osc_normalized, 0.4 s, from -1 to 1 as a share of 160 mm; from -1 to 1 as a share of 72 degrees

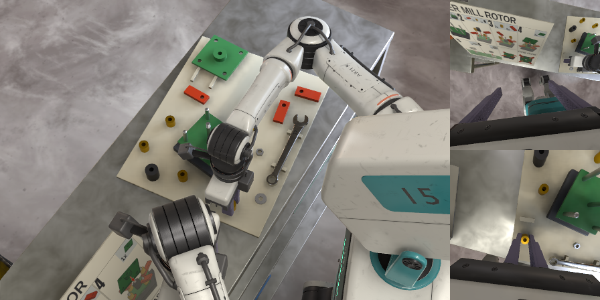R 377 -167 31, 0 0 -100, -19 -98 -1, 20. L 354 118 346, 0 0 -100, 0 -100 0, 128. Base. Camera 235 343 1221, 14 -47 -87, -97 -23 -3

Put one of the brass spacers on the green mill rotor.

[0.086, -0.397, 0.322, -0.002, 0.002, -0.249, 0.74, 0.000, 0.000, 0.000, 0.000, 0.000, 0.000, -1.00, 0.000, 0.000, 0.000]
